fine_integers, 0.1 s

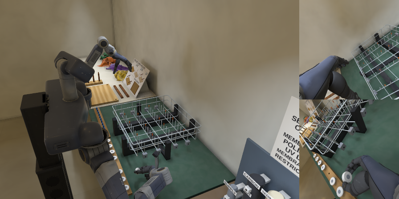R 303 -112 81, -67 61 -42, 73 48 -49, 28, tips 16 24 124, 24 67 125, 7 67 125, -10 43 56, -22 42 51. L 400 459 447, 0 0 -100, -100 0 0, 96, tips 15 12 123, 21 -106 124, 4 -106 125, -13 -107 122, -28 -104 102. Base. Camera 29 -911 986, 34 81 -48, 92 -39 0
30312,-11162,8141,-12142,-15948,-1066,2787,1557,2445,12387,2355,6736,12503,663,6729,12528,-983,4256,5575,-2207,4174,5085,40029,45910,44677,22187,-22197,2,9600,1506,1204,12307,2108,-10569,12422,400,-10622,12529,-1251,-10689,12155,-2811,-10438,10221,0,0,0

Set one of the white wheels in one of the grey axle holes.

31931,-10924,7914,-13217,-13181,-1136,1300,1636,3915,11996,2248,5991,12321,641,5980,12290,-998,4203,5602,-2173,4175,5082,40028,45927,44648,22199,-22201,12,9600,1506,1204,12307,2108,-10569,12422,400,-10622,12529,-1251,-10689,12155,-2811,-10438,10221,-6,1,0
